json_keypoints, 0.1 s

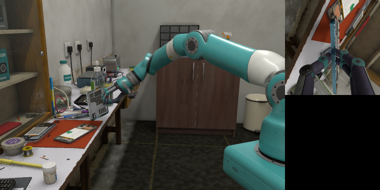R 376 -563 87, 75 -21 -62, 66 29 69, 0, tips 0 -6 121, 10 6 122, -10 5 122. Camera 592 433 369, -34 -91 -25, -94 35 -1
{"arm": {"points": [286.0, -536.8, 161.7, 369.6, -565.5, 79.9, 382.8, -559.6, 93.7], "thumb": [0.0, -6.0, 121.3], "index": [9.7, 5.5, 122.4], "middle": [-9.7, 5.4, 122.4]}}

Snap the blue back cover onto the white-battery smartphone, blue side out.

{"arm": {"points": [316.5, -522.6, 197.2, 383.7, -559.0, 104.2, 398.6, -549.1, 113.3], "thumb": [0.0, 4.9, 115.5], "index": [9.7, -3.2, 118.4], "middle": [-9.7, -2.3, 119.0]}}
